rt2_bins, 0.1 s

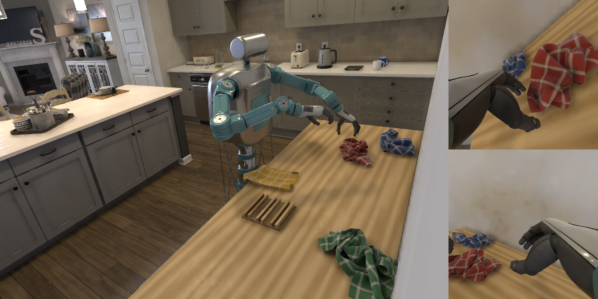R 542 -157 1122, 29 57 -77, 93 4 37, 40, tips 15 20 124, 21 75 125, 4 74 126. L 570 185 933, 0 0 -100, -99 -14 0, 68, tips 15 -6 124, 21 -88 126, 4 -88 125. Base. Camera 928 -1404 1616, -56 71 -43, 81 58 -11

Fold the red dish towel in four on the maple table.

0 128 128 128 128 128 128 150 128 128 128 128 128 128 128 128 128 128 127 120 128 128 128 75 128 128 128 128 128 128 128 128 128 128 128 128
